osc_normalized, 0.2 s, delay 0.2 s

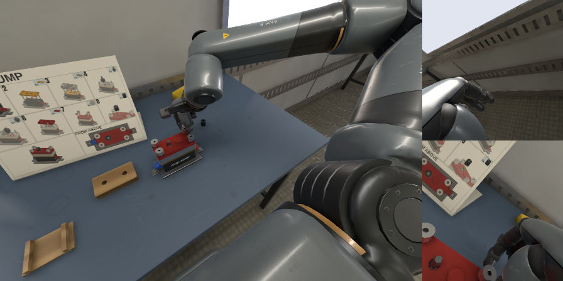R 473 -162 937, -1 1 -100, 100 -1 -1, 5, tips 14 31 123, 25 61 124, 6 44 72, -13 40 64. L 312 566 1011, 0 1 -100, -70 -71 -1, 96, tips 17 13 122, 29 -106 123, 6 -107 125, -18 -107 121. Base. Camera 117 -41 1285, 57 -35 -74, -52 -85 0

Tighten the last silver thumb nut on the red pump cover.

[-0.009, 0.001, -0.002, -0.002, -0.001, -0.684, 1.00, 0.007, -0.010, 0.005, 0.003, 0.007, 0.005, 0.000, 0.000, -0.017, 0.000, 0.000, -0.008, 0.000, 0.000, 0.000, 0.000, 0.000, 0.000, -1.00, 0.000, 0.000, 0.000, 0.000, 0.000, 0.000, 0.000, 0.000, 0.000, 0.000, 0.000, 0.000, 0.000, 0.000, 0.000]
